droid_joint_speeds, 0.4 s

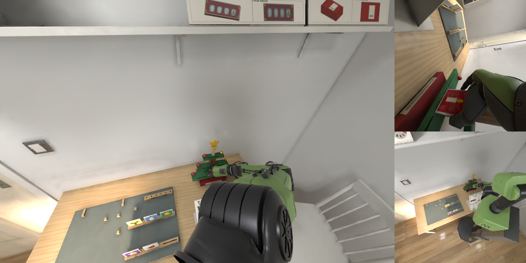R joints -34 51 54 37 -6, 256 -599 124, 50 -49 -71, 73 68 4, 43, tips 15 9 125, 15 89 125, 6 45 63, -10 43 56. Torso joints 915. Base. Head -60 39. Camera 92 -75 902, 39 -68 -63, -87 -50 0

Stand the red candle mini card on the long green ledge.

[-0.02, 0.00, 0.07, -0.11, -0.03, 0.71, 0.000, 0.000, 0.000, 0.000, 0.000, 0.000, 0.000, 0.000, 0.000, 0.000, 0.000, 0.000, 0.000, 0.000, 0.000, 0.000, 0.00, 0.00]
